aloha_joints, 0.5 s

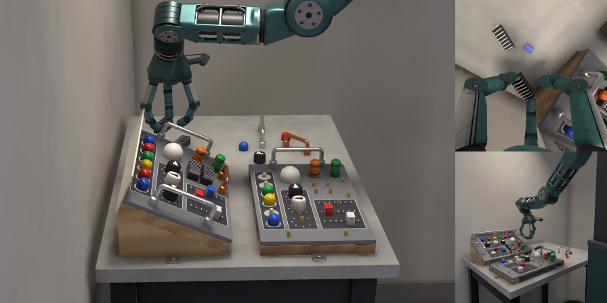R joints -19 40 52 -39 -84 -100, 595 106 961, 0 0 -100, -51 86 0, 46, tips 0 -35 152, 20 12 149, -30 18 152. Torso joints 826. Base. Camera -84 1463 1546, 34 -85 -40, -93 -38 1
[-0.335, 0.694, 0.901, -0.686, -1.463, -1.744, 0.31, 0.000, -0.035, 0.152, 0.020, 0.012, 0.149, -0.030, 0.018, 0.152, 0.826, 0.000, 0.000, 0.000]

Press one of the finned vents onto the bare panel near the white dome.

[-0.339, 0.564, 1.154, -0.685, -1.573, -1.802, 0.25, 0.000, -0.030, 0.151, 0.026, 0.015, 0.150, -0.025, 0.014, 0.150, 0.826, 0.000, 0.000, 0.000]
